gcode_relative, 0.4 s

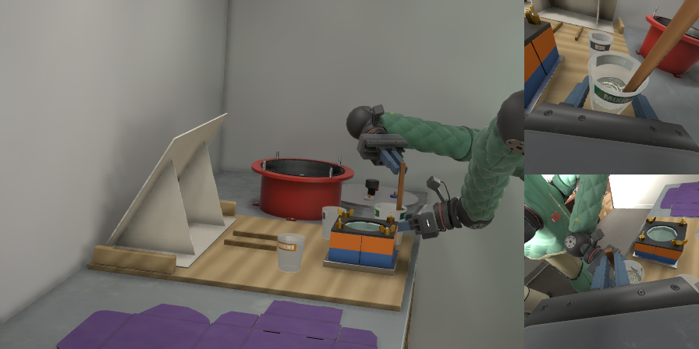R 571 -482 183, -17 91 -37, 98 19 1, 11. L 599 -449 51, 82 -47 -32, -50 -86 0, 68. Base. Camera 1302 1445 576, -20 -96 -21, -98 19 7

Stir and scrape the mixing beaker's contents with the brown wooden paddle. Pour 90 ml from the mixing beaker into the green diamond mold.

T1 G91 G1 X40.2 Y34.4 Z-4.9 A0.0 B0.0 C0.0 S0.2
T2 G91 G1 X1.3 Y0.3 Z-0.8 A0.0 B0.0 C0.0 S64.0
M100 (base) 0.1 -0.1 -0.1
